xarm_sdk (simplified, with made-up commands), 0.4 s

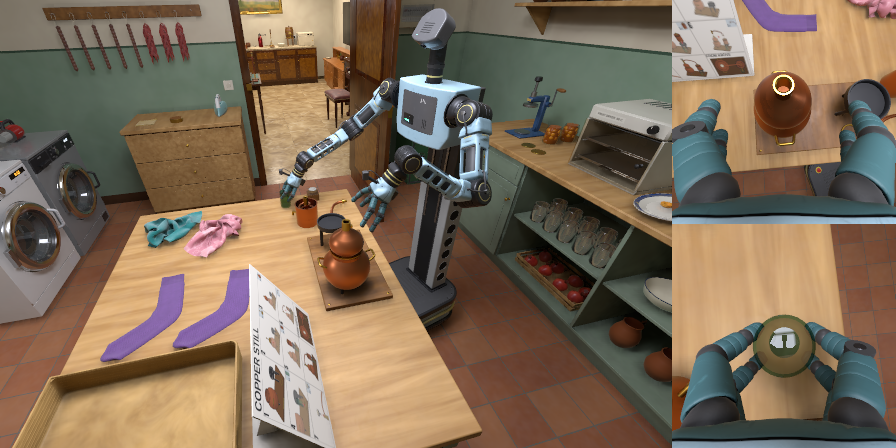R 585 -397 61, 49 -18 -85, -35 -94 0, 39, tips 19 -27 131, 19 28 131, -19 28 131, -19 -27 131. L 551 278 313, 56 -22 -80, -35 -94 1, 112, tips 19 74 127, 19 -73 127, -19 -73 127, -19 73 127. Base. Camera 1026 999 867, -38 -73 -57, -88 48 -2
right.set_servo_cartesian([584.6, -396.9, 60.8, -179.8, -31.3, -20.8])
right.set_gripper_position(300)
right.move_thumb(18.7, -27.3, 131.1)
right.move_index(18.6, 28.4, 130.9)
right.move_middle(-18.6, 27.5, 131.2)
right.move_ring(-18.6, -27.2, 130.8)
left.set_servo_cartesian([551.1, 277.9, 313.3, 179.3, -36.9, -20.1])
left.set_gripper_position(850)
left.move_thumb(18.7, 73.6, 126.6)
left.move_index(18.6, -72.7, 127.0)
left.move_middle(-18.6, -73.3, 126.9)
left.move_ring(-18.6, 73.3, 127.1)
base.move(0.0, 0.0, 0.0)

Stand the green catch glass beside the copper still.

right.set_servo_cartesian([582.0, -394.6, 84.8, -179.8, -31.3, -20.8])
right.set_gripper_position(177)
right.move_thumb(19.0, -6.2, 123.3)
right.move_index(18.6, -6.3, 116.0)
right.move_middle(-18.6, -6.5, 117.2)
right.move_ring(-18.6, 6.7, 116.0)
left.set_servo_cartesian([551.1, 277.7, 313.4, 179.3, -36.9, -20.1])
left.set_gripper_position(847)
left.move_index(18.6, -72.6, 127.1)
left.move_middle(-18.6, -73.4, 126.6)
left.move_ring(-18.6, 73.1, 127.1)
base.move(0.0, 0.2, 0.0)
